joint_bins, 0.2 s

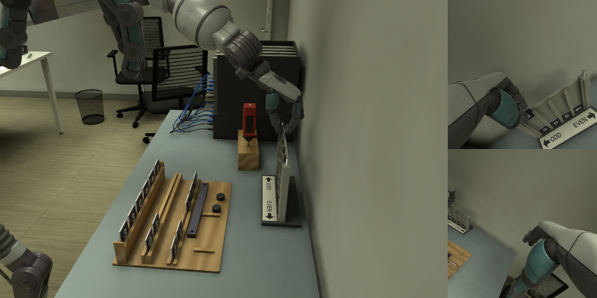R joints 16 124 23 119 102 -58 45, 605 -339 1339, 0 0 -100, 100 0 0, 119, tips 21 -14 152, 30 130 154, 6 130 155. L joints 126 41 -124 85 68 -39 57, 903 248 995, 5 0 -100, -100 5 -5, 5, tips 21 -45 154, 29 -71 155, 5 -71 155. Torso joints 488. Base. Camera 808 -720 1433, -7 88 -47, 100 8 0

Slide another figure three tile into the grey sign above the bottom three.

128 128 128 128 128 128 128 255 128 128 128 128 128 128 128 128 128 128 128 128 128 128 128 128 34 128 130 128 128 125 128 128 125 128 128 128 128 128
